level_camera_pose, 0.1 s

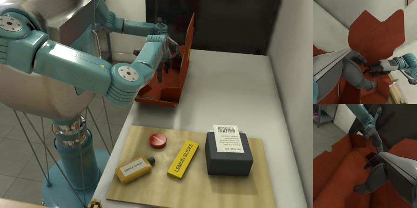R 28 621 970, 1 100 1, 39 -1 92, 42, tips 15 6 124, 15 82 125, 6 44 74. L 38 575 1073, -39 0 -92, -90 -21 39, 68, tips 15 -5 124, 21 -89 125, 4 -88 125. Base. Camera 675, 0 63 78, 100 1 0
R507655492501600501539499592042t500500500i500500500m500500500 L509644518461500408410479539068t500500500i500500500m500500500 B500500500

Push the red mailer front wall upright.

R501646492500600501519499598027t500511500i500488500 L509645518461499408410479539067t500499500i500501500m498500500
